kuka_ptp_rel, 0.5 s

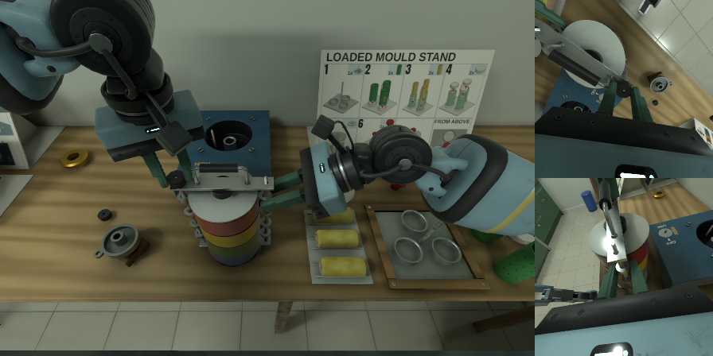R joints 87 42 -68 117 -83 46 -30, 433 -2 972, 0 86 -51, 100 1 1, 22. L joints -47 143 86 115 -75 92 -78, 431 143 1033, 1 2 -100, -42 91 2, 26. Torso joints 416. Base. Head 0 50. Camera 186 1 1318, 64 0 -77, 0 -100 0

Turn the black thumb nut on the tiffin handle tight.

R: PTP_REL {A1 0.04, A2 0.40, A3 0.21, A4 0.21, A5 0.26, A6 0.14, A7 0.04}
R: GRIP(46.0)
L: PTP_REL {A1 0.26, A2 0.00, A3 0.06, A4 -0.06, A5 0.22, A6 0.14, A7 -0.21}
L: GRIP(40.7)
